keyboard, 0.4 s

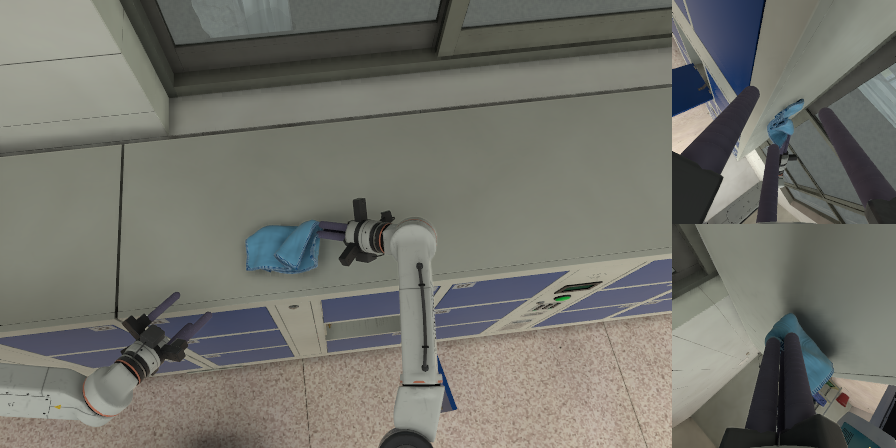R -32 1086 423, -74 59 33, 63 77 3, 9. L -320 1108 238, 44 52 73, -61 -42 67, 81. Camera 2153, 0 93 37, 100 0 0

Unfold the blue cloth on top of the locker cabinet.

R> d18 f33 w4 k10 q1 j7 x4
